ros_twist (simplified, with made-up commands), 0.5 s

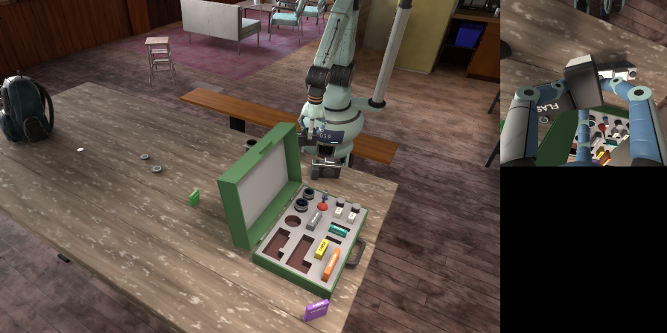R 332 -83 197, 0 0 -100, 47 88 0, 47, tips 0 -30 146, 29 17 146, -26 15 146. Base. Camera 1558 -31 921, -77 -20 -60, -26 97 1

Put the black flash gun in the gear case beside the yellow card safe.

twist: {linear: {x: 0.000, y: 0.000, z: 0.000}, angular: {x: 0.00, y: 0.00, z: 0.00}}
gripper: {position: 0.032}
thumb: {thumb_x: 0.000, thumb_y: 0.000, thumb_z: 0.000}
index: {index_x: 0.000, index_y: 0.000, index_z: 0.000}
middle: {middle_x: 0.000, middle_y: 0.000, middle_z: 0.000}
cmd_vel: {linear: {x: 0.008, y: 0.072}, angular: {z: -0.137}}
